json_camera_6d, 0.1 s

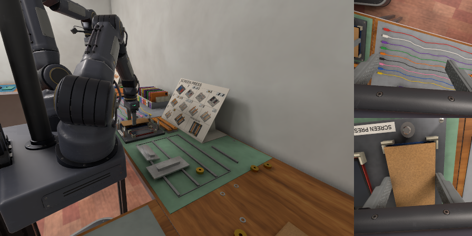R -260 16 962, -4 94 35, -55 -31 77, 71. L -497 -350 1000, -4 94 35, -69 -28 66, 110. Base. Camera 408, 4 -94 -35
{"right": {"position": [-0.260, 0.016, 0.962], "rotation": [-0.832, 0.159, -0.531, -0.552, -0.312, 0.773], "gripper": 0.071}, "left": {"position": [-0.497, -0.350, 1.000], "rotation": [-0.718, 0.213, -0.663, -0.695, -0.278, 0.663], "gripper": 0.110}, "base": [0.000, 0.000, 0.000]}

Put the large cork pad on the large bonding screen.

{"right": {"position": [-0.261, 0.026, 0.966], "rotation": [-0.832, 0.159, -0.531, -0.552, -0.313, 0.773], "gripper": 0.066}, "left": {"position": [-0.496, -0.350, 1.000], "rotation": [-0.718, 0.214, -0.663, -0.695, -0.279, 0.663], "gripper": 0.110}, "base": [0.000, 0.000, 0.000]}
